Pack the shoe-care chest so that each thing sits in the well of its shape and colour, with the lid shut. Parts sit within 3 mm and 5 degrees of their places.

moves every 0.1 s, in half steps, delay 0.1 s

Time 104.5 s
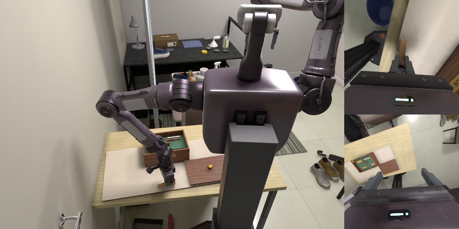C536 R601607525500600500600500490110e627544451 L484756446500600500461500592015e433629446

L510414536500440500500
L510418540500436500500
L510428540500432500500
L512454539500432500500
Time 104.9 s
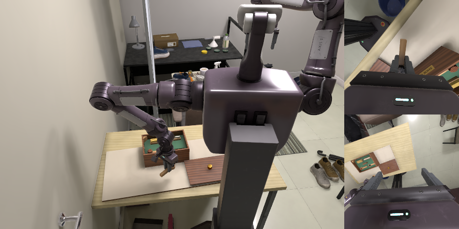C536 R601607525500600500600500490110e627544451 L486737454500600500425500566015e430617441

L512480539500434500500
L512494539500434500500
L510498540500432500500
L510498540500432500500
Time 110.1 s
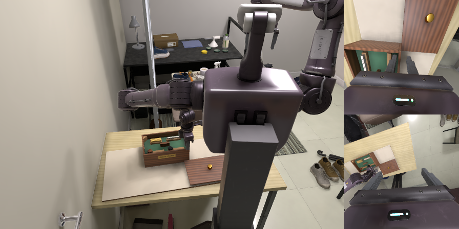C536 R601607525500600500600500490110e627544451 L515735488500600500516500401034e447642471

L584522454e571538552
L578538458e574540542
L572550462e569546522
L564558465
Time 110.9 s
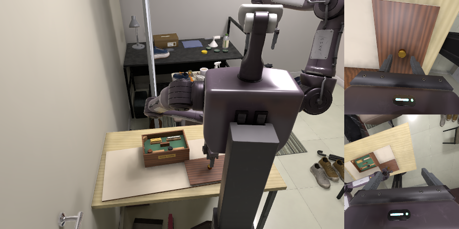C536 R601607525500600500600500490110e627544450 L544751473499600500516500401050e473660481

hold
hold
hold
hold
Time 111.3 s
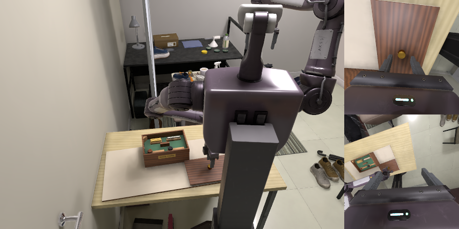C536 R601607525500600500600500490110e627544450 L544751473500600500516500401050e473660481

L502506498500498500500
L502518498
L500534498
L500546498502500500483
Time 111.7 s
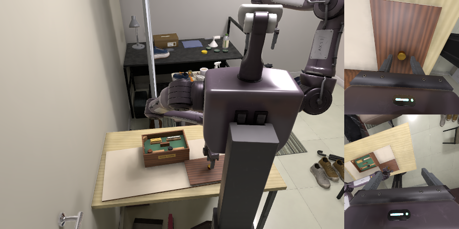C536 R601607525500600500600500490110e627544450 L545754473500600500516500401050e473661481

L500538498
L500522498
hold
L500502498
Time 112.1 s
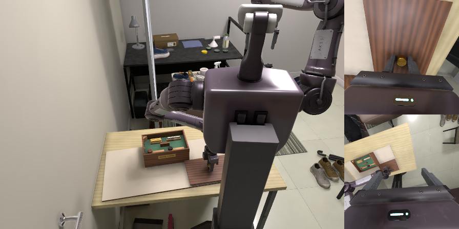C536 R601607525500600500600500490110e627544450 L545761473500600501517501401033e474663479

hold
L500500498500500500467
hold
L500498498
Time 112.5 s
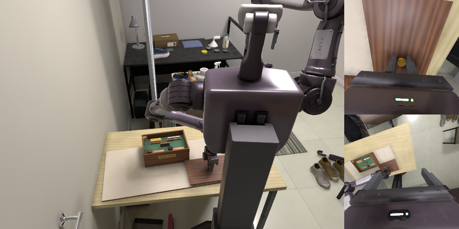C536 R601607525500600500600500490110e627544450 L545761473500600500516500401025e474663479

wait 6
L500498498
hold
hold
L500490498
L500478498
L500454500
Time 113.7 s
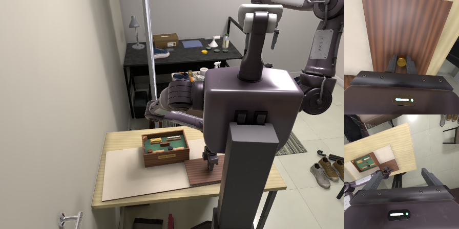C536 R601607525500600500600500490110e627544450 L544761473500600500517500401025e474663479

L500432498e495482516
L500420498e497478520
L502416500e504470530
L502416500e510456546
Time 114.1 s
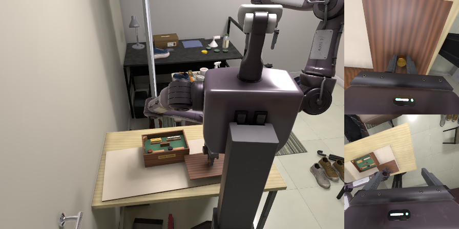C536 R601607525500600500600500490110e627544450 L544748473500600500517500401025e472660482

L496420500e511442552
L478438509e492432542
L459460520e467430524
L436478531e435442491
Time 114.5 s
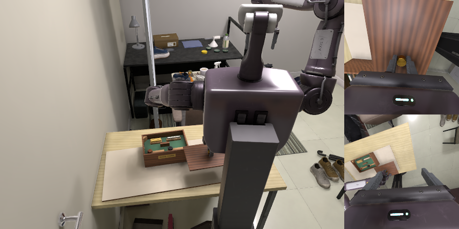C536 R601607525500600500600500490110e627544450 L542731474500600501516501401025e473648491

L420490538e414452464
L412498543e411456451
L410498545
L412498545
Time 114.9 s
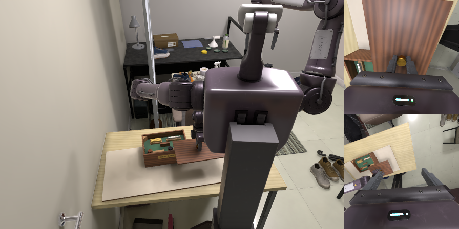C536 R601607525500600500600500490110e627544450 L526729483500600500516500401025e456636485

L414498545
L414496547
L412496547
L412496545
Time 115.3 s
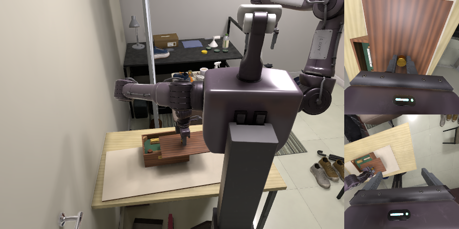C536 R601607525500600500600500490110e627544450 L506729493500600500516500401025e442628472

L414498543
L422500540
L432502536500500502500
L455506522
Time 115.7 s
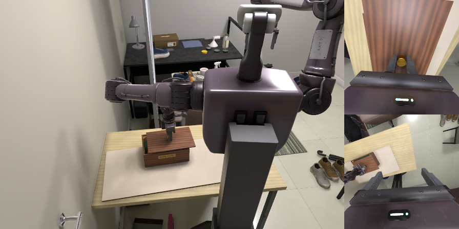C536 R601607525500600500600500490110e627544450 L487729503500600500516500401025e436624462

L477512511
hold
hold
L502496496
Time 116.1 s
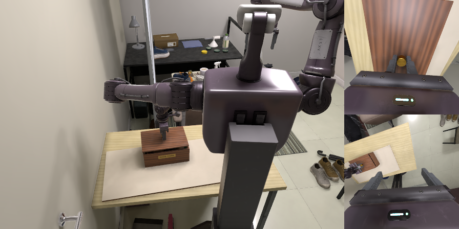C536 R601607525500600500600500490110e627544450 L480732507500600500516500401025e436623461

hold
L502498498
L504498498
L506500498
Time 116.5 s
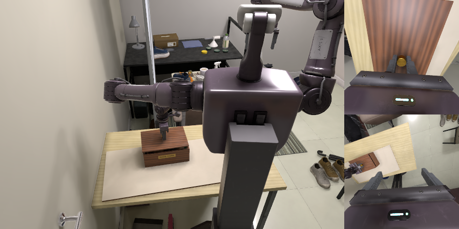C536 R601607525500600500600500490110e627544450 L480732507499600500516500401025e436623461

L506506496
L504512496e505500512
L502514496
L502514500
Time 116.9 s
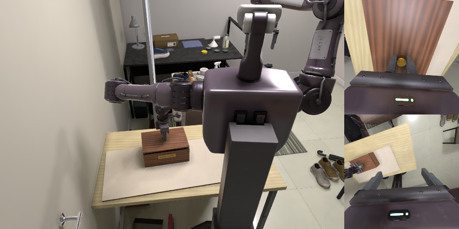C536 R601607525500600500600500490110e627545450 L480734507499600500516500401025e436624462

L502510498
L502502498
hold
hold
L502500498500500500512
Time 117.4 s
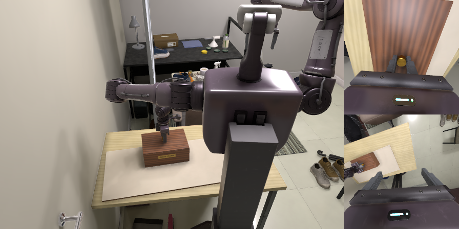C536 R601607525500600500600500490110e627545450 L480736507499600500516501401025e437625463

hold
hold
hold
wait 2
L502496496
